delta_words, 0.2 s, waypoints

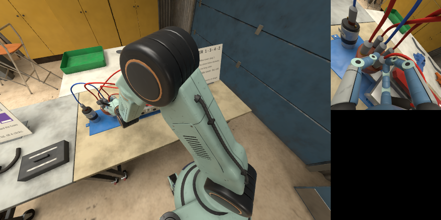R -319 512 418, -62 40 68, 70 -12 71, 10, tips 0 -25 151, 4 4 143, -7 5 144. Base. Head -20 55. Camera 697, 0 82 57, 100 0 0

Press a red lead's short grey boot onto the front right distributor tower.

R up 3 tipaway 0 close 10t500518493i488491491m514489490 B500500500
